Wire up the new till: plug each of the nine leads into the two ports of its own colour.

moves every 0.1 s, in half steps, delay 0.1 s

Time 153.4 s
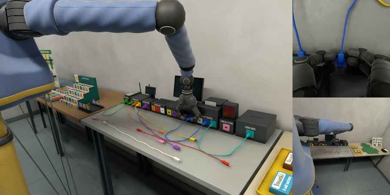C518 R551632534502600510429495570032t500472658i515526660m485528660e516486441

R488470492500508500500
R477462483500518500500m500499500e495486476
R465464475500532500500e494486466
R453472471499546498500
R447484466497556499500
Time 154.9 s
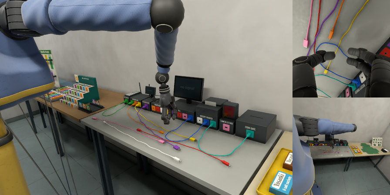C518 R520624517510599496549499587031t500472658i515526660m485526660e512484427

R444522482498546501500
R451522484498532501500
R465516487500516500500
R478508493
hold
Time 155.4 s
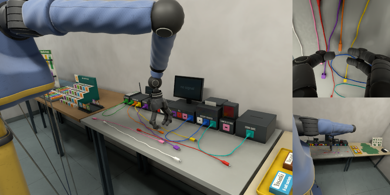C518 R509630513508599492572500569031t500472658i515526660m485526660e513487429

R496498500
hold
hold
R495502504t500504500i500495500m500495500
R492510507
R488524509t500504500
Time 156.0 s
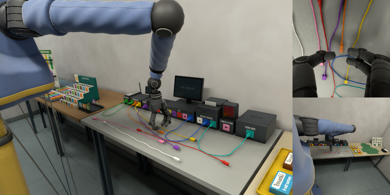C518 R508631513508599492572500569027t500474658i515524660m485524660e513488429

R488532509500502500500t500503499i500497499m500497499e505514530
R490532508t500501500i500499500m500499500
R492526507t500502499i500497499m500497499
R494518502t500507496i500493497m500493497
R496510500t500500501i500501501m500501501
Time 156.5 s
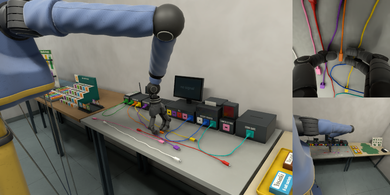C518 R506639516507599492573500568018t500478657i515519659m485519659e514491435

R497502499
Rm500504502
Ri500505503
Ri500505503
Rt500504500i500499502m500496500
Rt500505500i500497502m500495500
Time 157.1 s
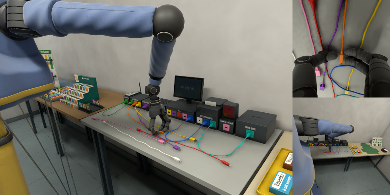C518 R506640515507599492573500569018t500479658i515518658m485520660e514492435

Rm500495500
Rt500504501i500497502m500495500
R497500499497500499500t500503500i500497501m500495500
Rt500498500i500496501m500499500
Rt500502498i500499500m500497498
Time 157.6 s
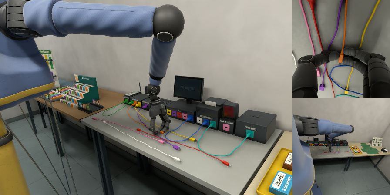C518 R506640516508599492573500568007t500484659i515514659m485514661e514492435

Rt500511494i500493497m500490495
Rt500518489i500488493m500485491
Rt500519488i500486493m500483491
R496496500t500519488i500486493
R496490500
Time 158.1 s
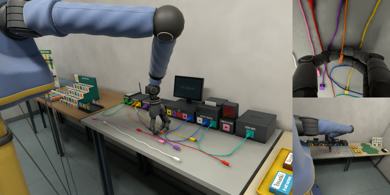C518 R507640516508599492573500568004t500486658i515512658m485513660e514492436

R496480501i500486493m500482490
R494464507500498500500t500519487
R491452516500494500500
R482444532500484500500
R471442549500470500500e509482529
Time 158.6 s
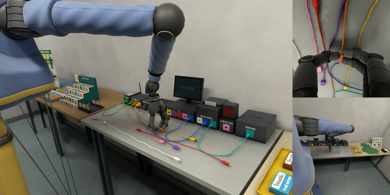C518 R506634517508599492572500570004t500486658i515511658m485513660e514490435

R460450566500454500500
R451464576498442501500
R448480579498434501500
R447486581500432500500
R450492583500432500500e509504571
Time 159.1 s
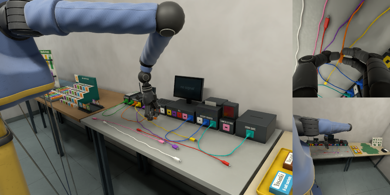C518 R496624534510599495536500593004t500486658i515511658m485513660e516488447

R455494585500432500500e507502576
R462498589500432500500e505500577
R471500590501432502500
R483502592501432502500
R492506593501434502500
